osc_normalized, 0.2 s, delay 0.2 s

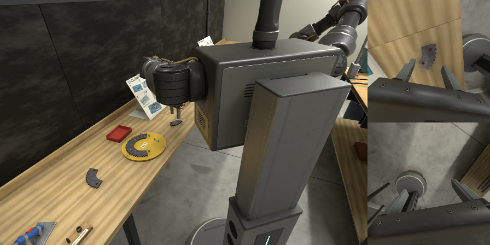R 368 -412 228, 0 0 -100, 0 -100 0, 110. L 623 149 71, 0 0 -100, -94 -35 0, 66. Base. Camera -453 357 712, 82 -20 -54, -25 -97 -3

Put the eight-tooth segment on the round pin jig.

[0.000, 0.000, 0.000, 0.000, 0.000, 0.000, -1.00, 0.005, -0.002, 0.000, 0.000, 0.000, 0.000, -0.19, 0.000, 0.000, 0.000]
